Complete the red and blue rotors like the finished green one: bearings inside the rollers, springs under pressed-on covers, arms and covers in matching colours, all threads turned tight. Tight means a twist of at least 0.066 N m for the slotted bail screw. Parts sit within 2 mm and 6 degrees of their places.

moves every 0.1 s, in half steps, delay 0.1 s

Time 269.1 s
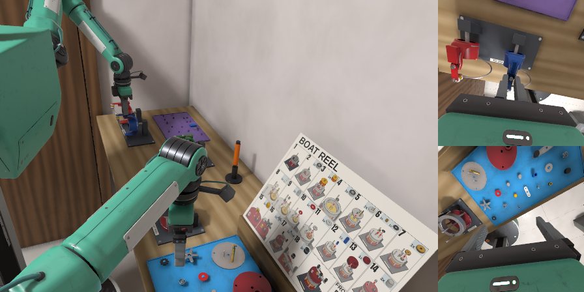C530 R490638376499600500506500400110e442596296 L410655566499600500554500416014e346535583

L499500498499386498500
L497498499501388497500e491510501
L497498499502386499500
L499498498500386500500
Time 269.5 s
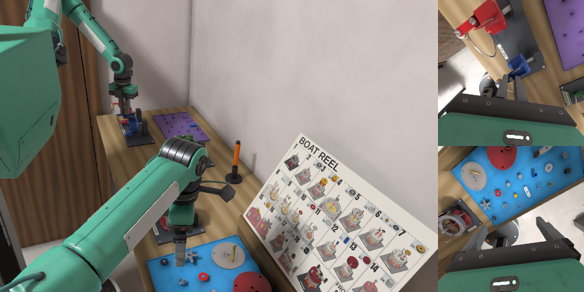C530 R490639376499600500506500400110e442596296 L410655566500600500598500482014e344536583

L499498498500386500500
L499498498500388500500
L497498499500400500500
L497498499500474500500
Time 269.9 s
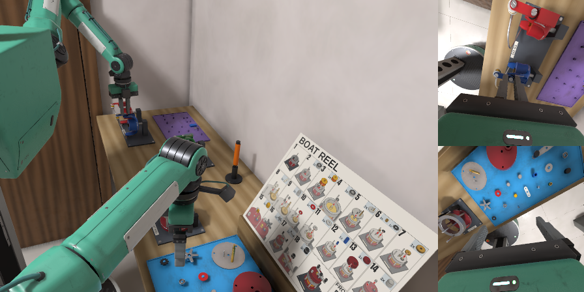C530 R490639376499600500506500400110e442596296 L410655566499600500580501560014e344537583

L497498499500556500486e501502502
L499498498500600500500
L499498498500610500500
L499498498500608500500
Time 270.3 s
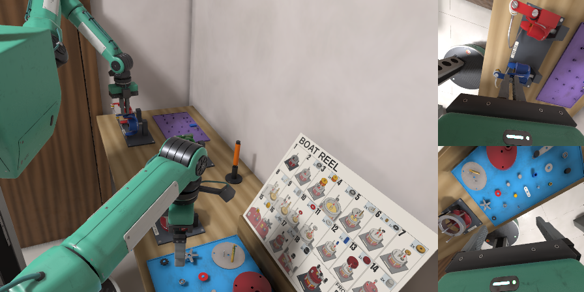C530 R490638376499600500506500400110e442596296 L410655566499600500590501544008e344537583

L499498498500610500500
L496498498500610500500
L496498498500610500500e503500501
L496498498500610500500
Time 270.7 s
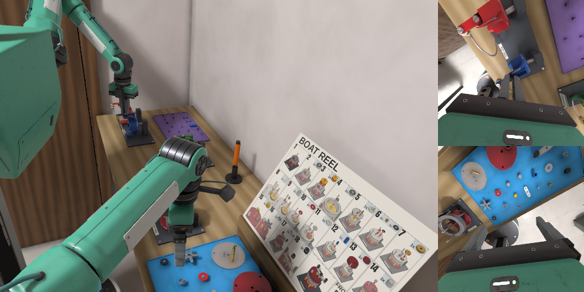C530 R490639376499600500506500400110e442596296 L410655566499600500597501478008e345535583

L496498498498610501500
L496498498498610501500
L496498498501610502500
L497498499501608502500
